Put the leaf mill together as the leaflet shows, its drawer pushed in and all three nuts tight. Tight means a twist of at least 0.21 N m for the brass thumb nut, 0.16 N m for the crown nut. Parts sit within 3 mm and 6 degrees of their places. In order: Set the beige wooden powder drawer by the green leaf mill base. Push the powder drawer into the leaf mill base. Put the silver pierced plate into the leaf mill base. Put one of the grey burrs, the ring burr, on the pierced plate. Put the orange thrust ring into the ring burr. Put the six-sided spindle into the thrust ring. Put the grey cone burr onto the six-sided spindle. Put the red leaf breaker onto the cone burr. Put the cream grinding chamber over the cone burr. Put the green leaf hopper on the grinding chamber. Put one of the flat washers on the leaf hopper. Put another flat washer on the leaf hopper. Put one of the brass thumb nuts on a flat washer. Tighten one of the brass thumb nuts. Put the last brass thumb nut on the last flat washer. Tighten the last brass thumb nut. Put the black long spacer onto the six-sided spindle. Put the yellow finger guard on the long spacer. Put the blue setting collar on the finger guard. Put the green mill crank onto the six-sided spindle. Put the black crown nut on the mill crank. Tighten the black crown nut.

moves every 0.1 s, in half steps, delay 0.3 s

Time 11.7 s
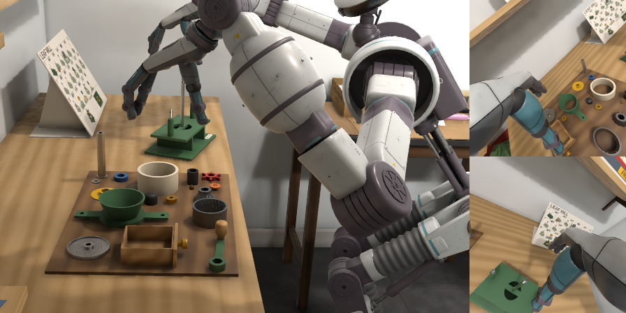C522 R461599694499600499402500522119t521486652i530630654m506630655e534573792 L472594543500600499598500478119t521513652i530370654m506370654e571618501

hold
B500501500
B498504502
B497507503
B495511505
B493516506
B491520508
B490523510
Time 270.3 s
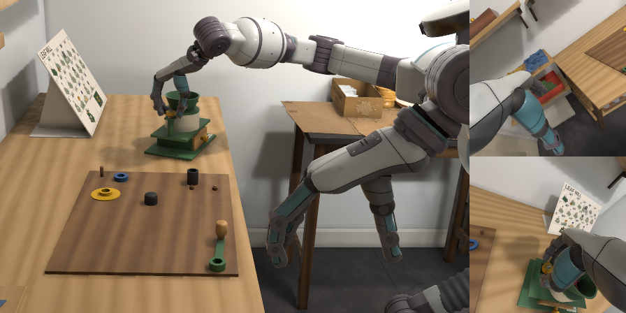C522 R461630663500600499411500546033t521531653i534585655m509585654e576597721 L539594414500600499600500504119t521513652i530370654m506370654e644618398

R500500500500446500500
R501500504501430502500e542498526
R501500504499430502500
R501500502498430501500
R499498502498430501500
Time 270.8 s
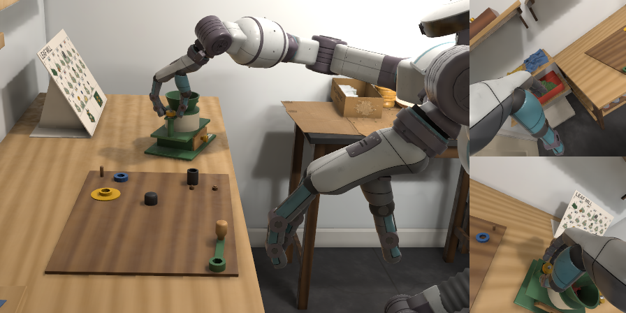C522 R461630662500600500403500525033t521531653i534585655m509585655e578598723 L539594414500600499600500504119t521513652i530370654m506370654e644618398

R499500502498430501500
R499500502496434501500t500501500i500498500m500498500e500502500
R499500502496456501500t500504500i500494500m500494500
hold
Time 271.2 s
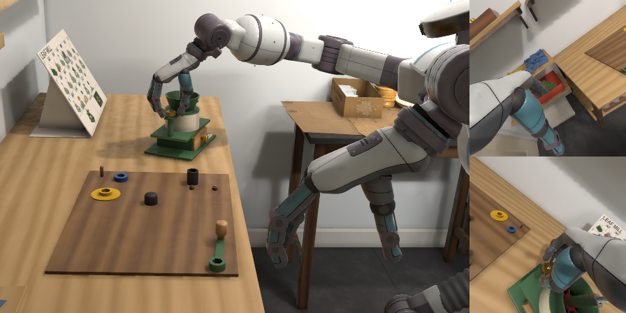C522 R462631663500600501403500476033t521531653i534585655m509585655e584598726 L539594414500600499600500504119t521513652i530370654m506370654e644618398

Rt500504501i500494500m500494500
Rt500503501i500494500m500494500
Rt500504500i500494500m500494500
Rt500502499i500499499m500498499
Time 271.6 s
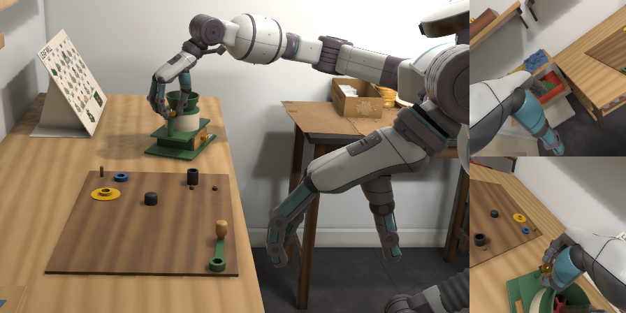C522 R462631663500600499412499452024t521535653i534579655m509579655e584598726 L539594414500600499600500504119t521513652i530370654m506370654e644618398

Rt501514496i499495498m499494497
Rt503525492i498490496m499489494
Rt504533488i497485495m499485493
R500500500500504500500t504531489
R500498500500524500500m499485493
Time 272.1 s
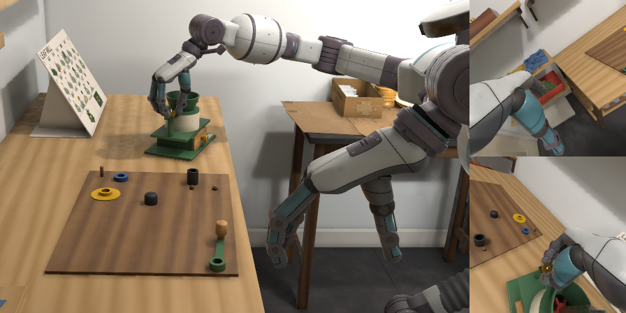C522 R461631663500600499412499453019t521537653i534576654m509576655e584599726 L539594414500600499600500504119t521513652i530370654m506370654e644618398

R500498500502544499500
R500500500502546499500
R499500502500540500500
R499500502500534500500t509531489m499483493
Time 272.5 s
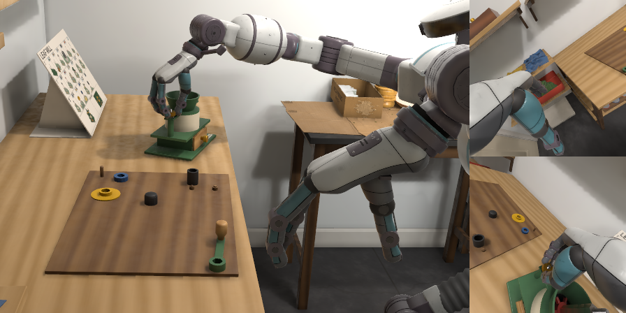C522 R462631663500600499409499458017t520538653i533574654m509576654e584598726 L539594414500600499600500504119t521513652i530370654m506370654e644618398

R499500502500532500500
R499500504502532499500
R499500504502532499500e493494496
R501500504502532499500
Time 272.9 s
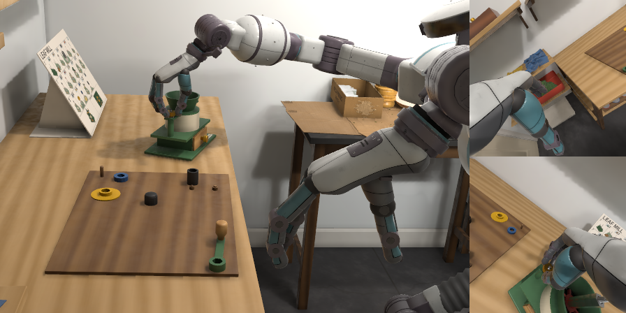C522 R462631662500600499401500487016t520538653i533572654m508578655e584598726 L539594414500600499600500504119t521513652i530370654m506370654e644618398

R501500504502532499500
R501500502502534499500
R501500502502534499500
R501500502500532500500
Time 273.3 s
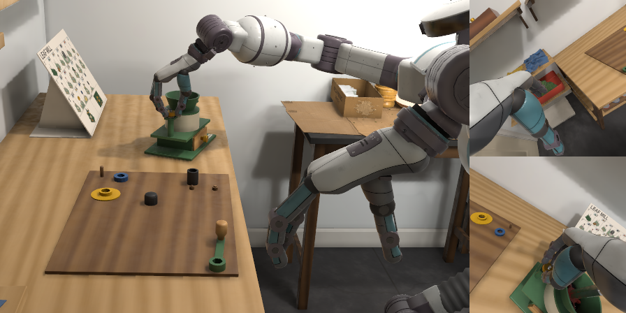C522 R462631662499600499400500506016t519539653i534573654m508577655e583597726 L539594414500600499600500504119t521513652i530370654m506370654e644618398

R501500502499532498500e480494489
R502500501501534498500t512530489m500482491
R502500501501532498500
R502500501502522499500
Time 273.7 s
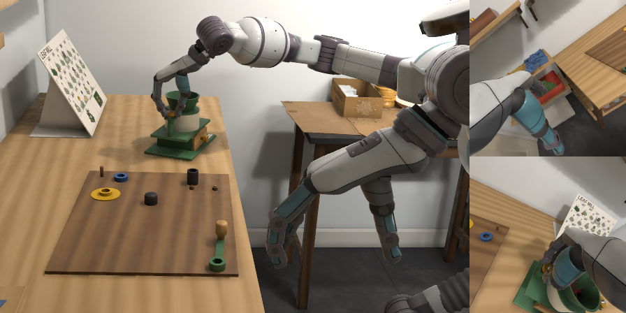C522 R461631662499600499404499528016t516539652i534573654m508577655e580598724 L539594414500600499600500504119t521513652i530370654m506370654e644618398

Rt514530489
hold
hold
Rt512523493i498491497m498485494
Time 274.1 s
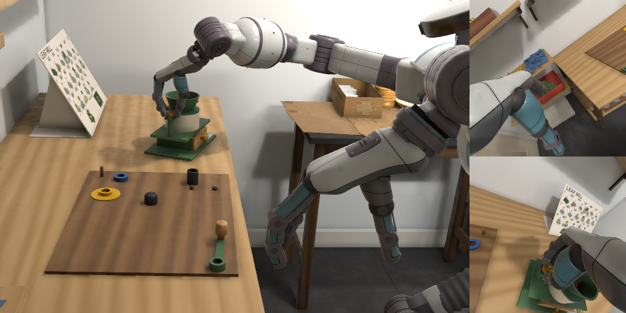C522 R461631662499600499411499545016t515539652i534573654m510578655e576597722 L538594414500600499600500504119t521513652i530370654m506370654e644618398

R502500501499502498500t504508498i499497499m499495498
Rt500499500i500501500m501500500
Rm501500500
Rt501499500i500501500m501500500
Rm500500499
Rt501498500i499502500m499502500
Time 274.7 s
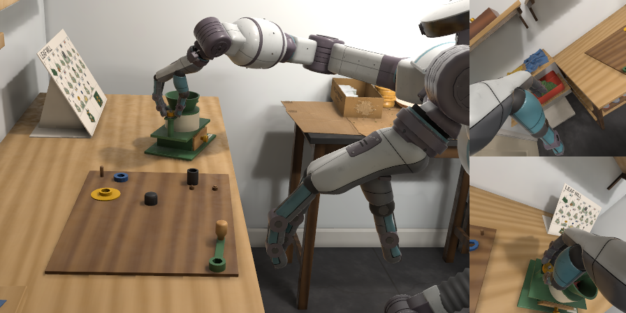C522 R461631662499600499411499546019t515537652i534574654m510580655e576597721 L539594414500600499600500504119t521513652i530370654m506370654e644618398

Rt502494500i499508499m499506499
Rt504493500i499510499m499506499
Rt504496500i499509499m500503499
Rt503499501i500503501
Rt502501501m500499500
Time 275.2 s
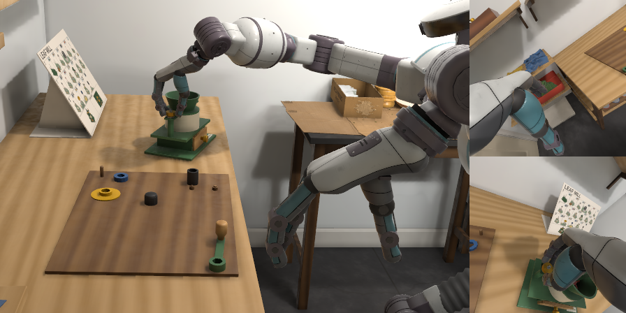C522 R461630663499600499412499547025t516535653i534578654m510583655e576597721 L539594414500600499600500504119t521513652i530370654m506370654e644618398

R500500500i500498501
Rt501501500
Ri500499500m500499500
hold
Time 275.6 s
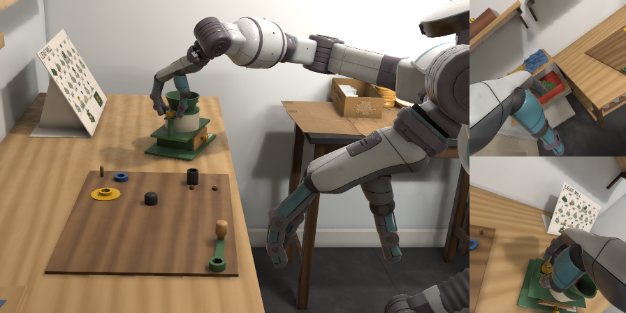C522 R462631663499600499412500547035t520531653i533586655m510586654e576597721 L539594414500600499600500504119t521513652i530370654m506370654e644618398

R500486500
R500464500
R505448488t500496500i500503500m500503500
R513448472500498500500i500504500m500504500
R522468449500496500500e485484489
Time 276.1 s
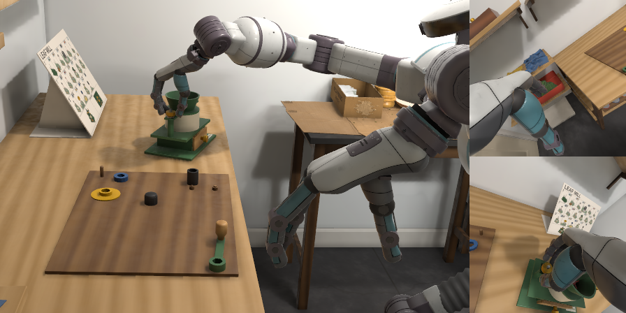C522 R462629663499600499412500547032t521532653i533585655m509584654e576597721 L539594414500600499600500504119t521513652i530370654m506370654e644618398

R529504428499496498500e482494488
R536532414499496498500e477504483
R536540408499496498500t501500500e475512482
R534538408500496500500e472512478
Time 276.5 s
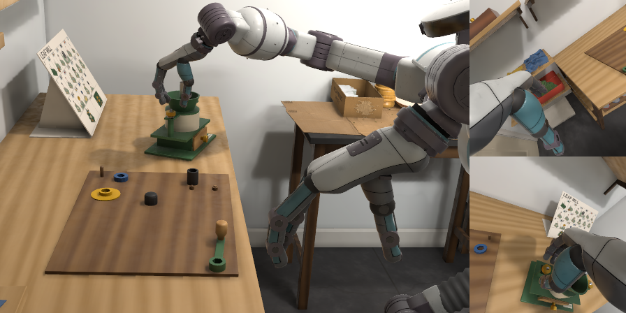C522 R465621656499600499411500545040t521528653i533588655m509588654e574594720 L539594414500600499600500504119t521513652i530370654m506370654e644618398

R534536408500496500500
R534536408500494500500
R534538408
R535542410499496498500e462514466
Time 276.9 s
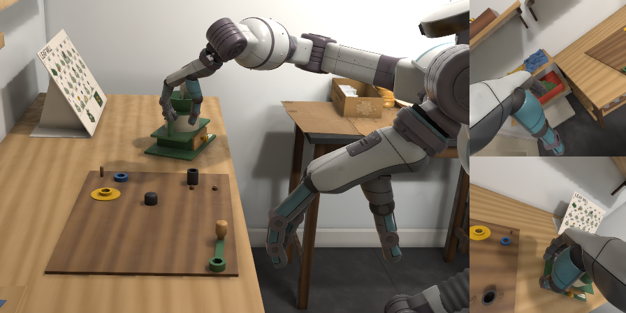C522 R472628637499600499410500543040t521528653i533588655m509588654e569596716 L539594414500600499600500504119t521513652i530370654m506370654e644618398

R533548413499496498500e462514464
R526550431
R516550459500498500500
R506538484500498500500
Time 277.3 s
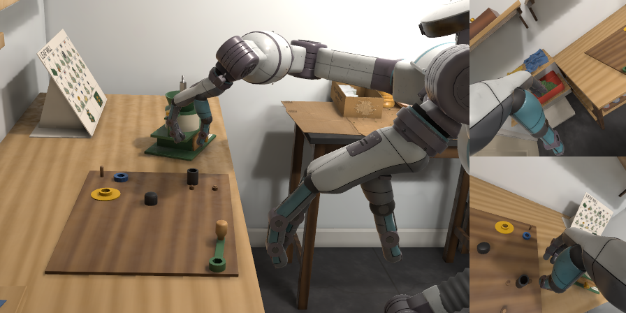C522 R479636619500600499408500540040t521528653i533588655m509588654e561599710 L539594414500600499600500504119t521513652i530370654m506370654e644618398

R503522497
hold
hold
hold
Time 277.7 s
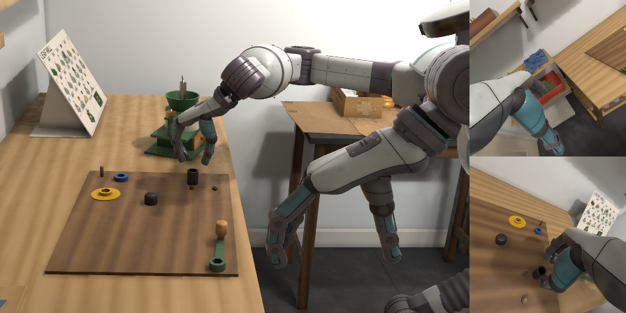C522 R482645611500600500408500539040t521528653i533588655m509588654e557603706 L539594414500600499600500504119t521513652i530370654m506370654e644618398

R498520501
R498542501
R500550500
R500538500
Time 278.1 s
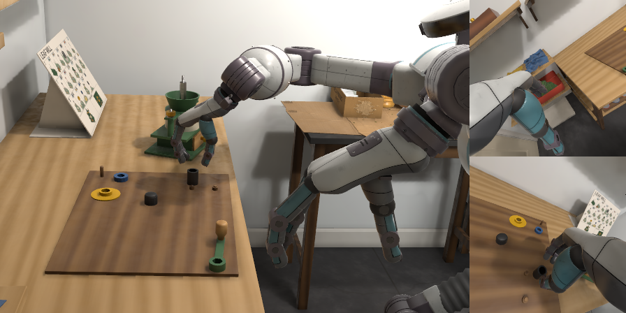C522 R482645611500600499408500539040t521528653i533588655m509588654e557604706 L539594414500600499600500504119t521513652i530370654m506370654e644618398

R500520500e499500498
Re500496500
hold
Rt500502500i500498500m500499500
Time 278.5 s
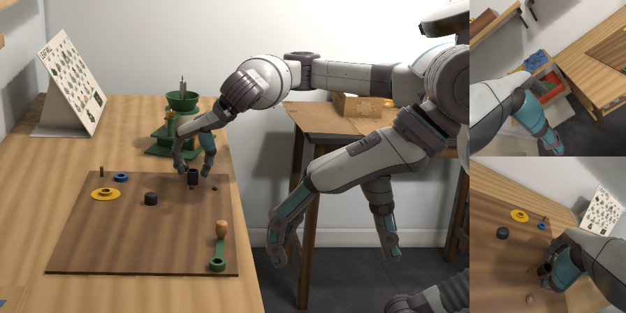C522 R482654611500600499408500539040t521528653i533588655m509588654e558608706 L539594414500600499600500504119t521513652i530370654m506370654e644618398

R500500500t500506500i500494500m500495500
Rt500509500i500491500m500492500
Rt500511500i500489500m500490500
Rt500511500i500489500m500489500
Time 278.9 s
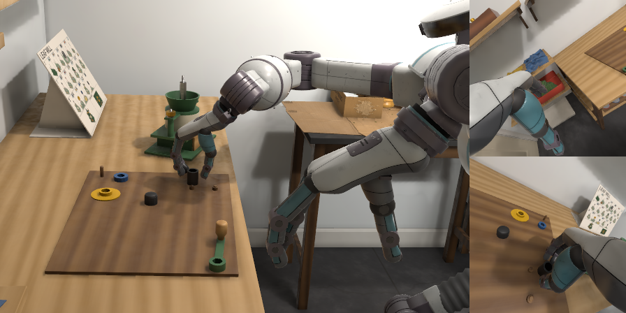C522 R482654611500600499408500539039t522529653i533588655m509588654e558607706 L539594414500600499600500504119t521513652i530370654m506370654e644618398

Rt500504500i500497500m500493500
Rt500504498i499498499m499499499
Rt501511496i499497498m499498497
Rt501515495i499494498m499496497
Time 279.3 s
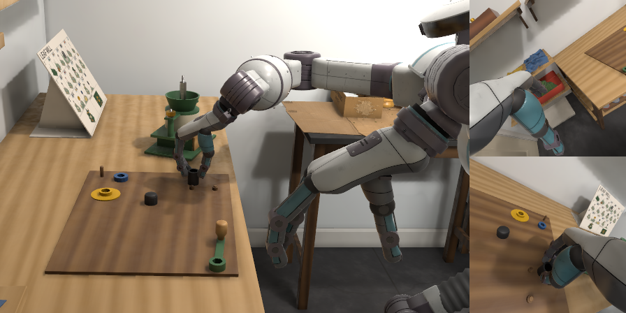C522 R482654611500600499408500539021t521536654i534577656m510579655e558607706 L539594414500600499600500504119t521513652i530370654m506370654e644618398

hold
Ri499491498m500493498
Rt501513497
hold
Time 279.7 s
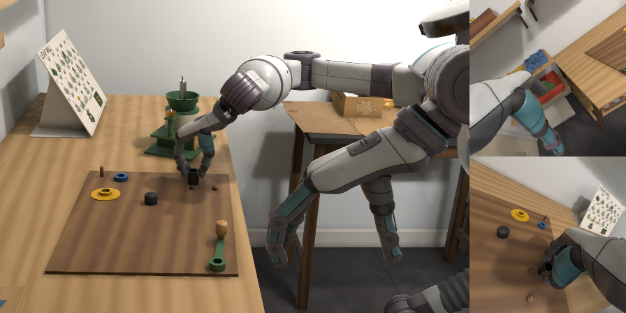C522 R482654611500600499408500539020t521538653i534578655m509580654e558607706 L539594414500600499600500504119t521513652i530370654m506370654e644618398

hold
R500494500
R500488500
R500476500
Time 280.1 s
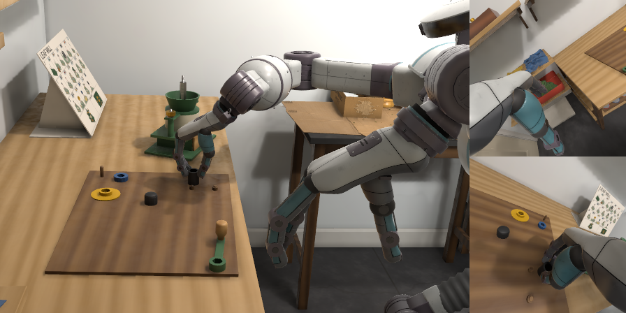C522 R482654611500600499408500539020t521537653i534577655m509579654e558607706 L539594414500600499600500504119t521513652i530370654m506370654e644618398

R500466500
R499452504
R498444515
R491438546e524466527
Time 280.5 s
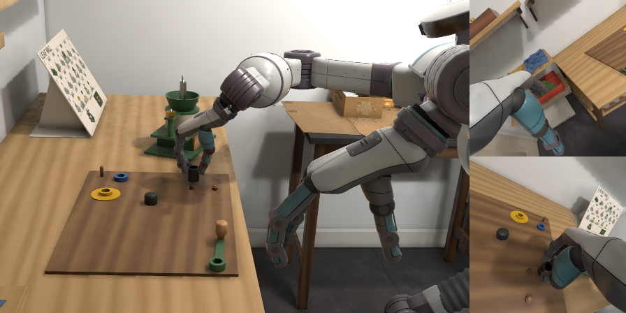C522 R482651611500600499408500539020t521537653i534577655m509579654e558606706 L539594414500600499600500504119t521513652i530370654m506370654e644618398

R486436574500498500500
R482432591500496500500
R483432593499496498500
R482428591500496500500e550470541
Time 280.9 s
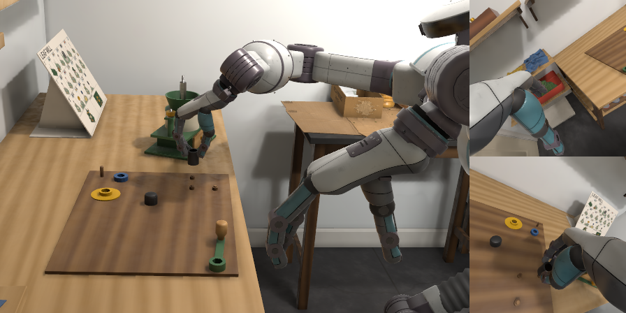C522 R481640617499600499408500538020t521537653i534577655m509579654e559602708 L539594414500600499600500504119t521513652i530370654m506370654e644618398

R484428589500496500500e549468537
R484424589500496500500
R486426588500496500500
R485426586
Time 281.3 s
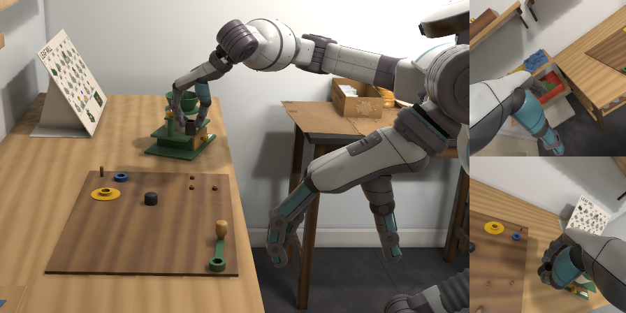C522 R477626636500600499407500536020t521537653i534577655m509579654e569596717 L539594414500600499600500504119t521513652i530370654m506370654e644618398

R485428586500498500500
R484428589501496502500e532476519
R483434595
R483444600500496500500
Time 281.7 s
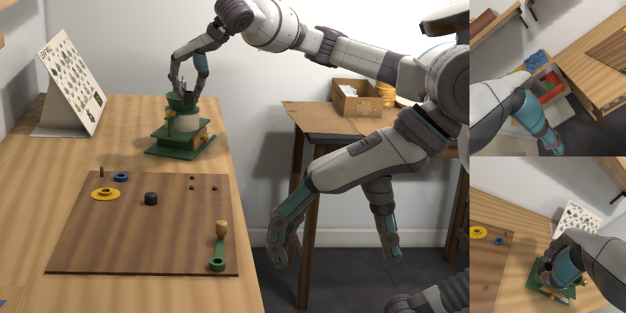C522 R474611653500600499406500533020t521537653i534577655m509579654e578591723 L539594414500600499600500504119t521513652i530370654m506370654e644618398

R483456602500496500500
R484476591
R488494573501498502500
R492506541
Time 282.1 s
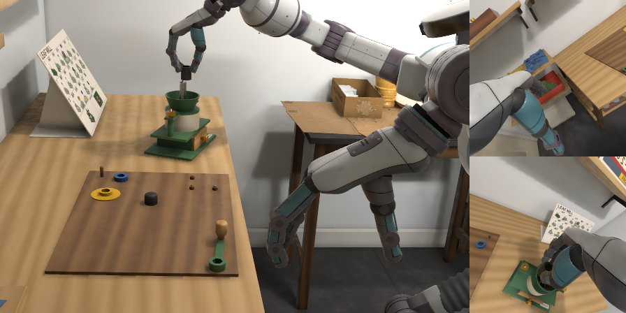C522 R471598673500600499405500530020t521537653i534577655m509579654e584588726 L539594414500600499600500504119t521513652i530370654m506370654e644618398

R498512515
hold
Rt502514496i498492497
hold
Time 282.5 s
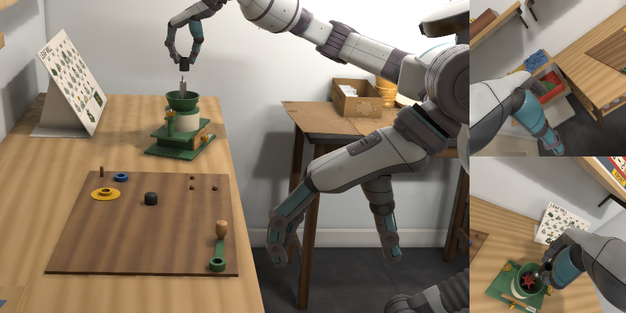C522 R469597685500600499404500529020t521537653i534577655m509579654e588588728 L539594414500600499600500504119t521513652i530370654m506370654e644618398

hold
R500508500e502496501
R498516501e509496504
R498520501e507504504
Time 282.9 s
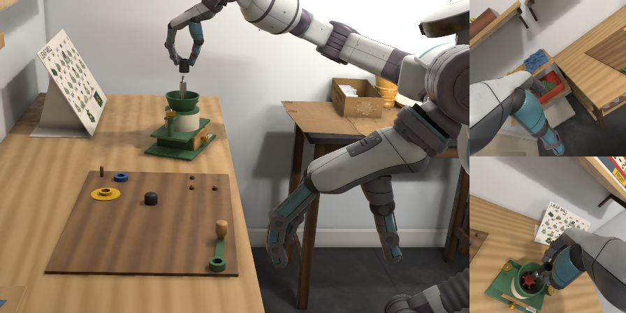C522 R469598685499600499404500529020t521537653i533577655m509579654e588589728 L539594414500600499600500504119t521513652i530370654m506370654e644618398

R498518499499500502500e507508504
R500524500e505510503
R498514499499500502500
R500516500
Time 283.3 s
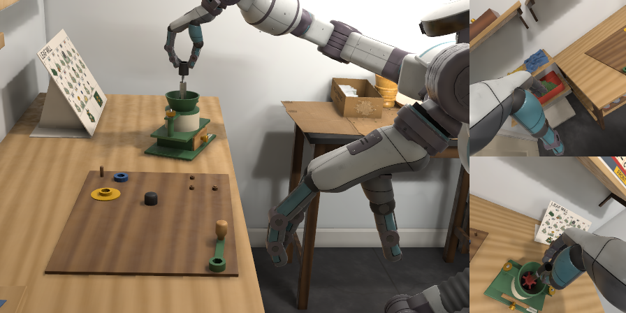C522 R469601685499600500404500529020t521537653i533577655m509579654e589588729 L539594414500600499600500504119t521513652i530370654m506370654e644618398

R500516500
R500508500501500502500
hold
hold
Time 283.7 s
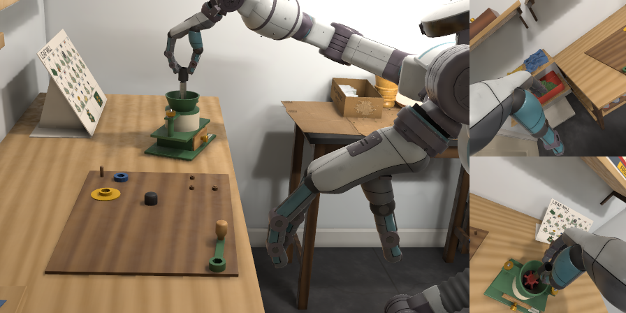C522 R468604685498600499404499529020t521537653i533577655m509579654e590590730 L539594414500600499600500504119t521513652i530370654m506370654e644618398

hold
R500502500
R499504498
R499506498
R500506500
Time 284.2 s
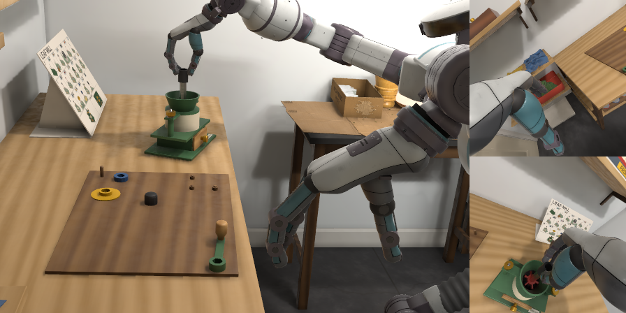C522 R468605685497600499404498529020t521537653i533577655m509579654e591590730 L539594414500600499600500504119t521513652i530370654m506370654e644618398

hold
R500502500
hold
hold
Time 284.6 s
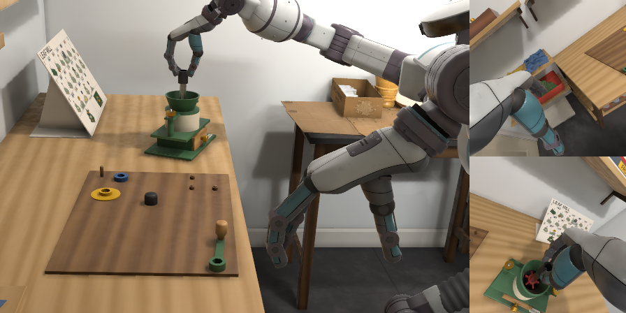C522 R468606685498600499404498529020t521537653i533577655m509579654e591591730 L539594414500600499600500504119t521513652i530370654m506370654e644618398

R500526500501500498500
R500552500501500496500
R500574500
R500574500
R500562500502500499500
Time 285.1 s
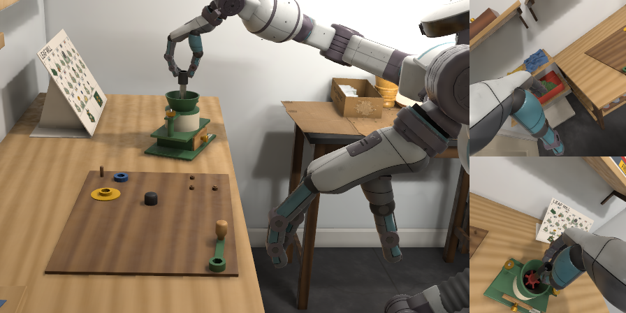C522 R468608685498600499404498529020t521537653i533577655m509579654e591591730 L539594414500600499600500504119t521513652i530370654m506370654e644618398

R499542498e509504504
R499522498
hold
hold
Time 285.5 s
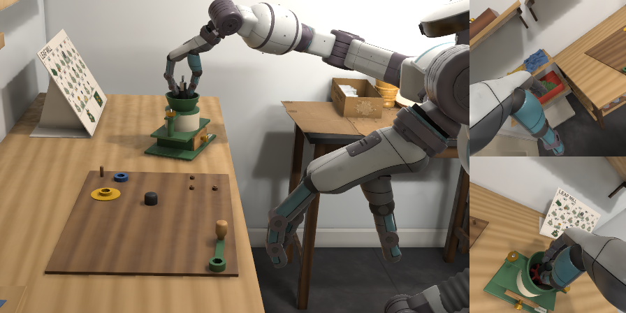C522 R468622685500600500404500529020t521537653i533577655m509579654e593595731 L539594414500600499600500504119t521513652i530370654m506370654e644618398

hold
Rt502512497i499493498m500495498
Rt501505499i500497499m500498499
Rt500499500i500501500m500501500
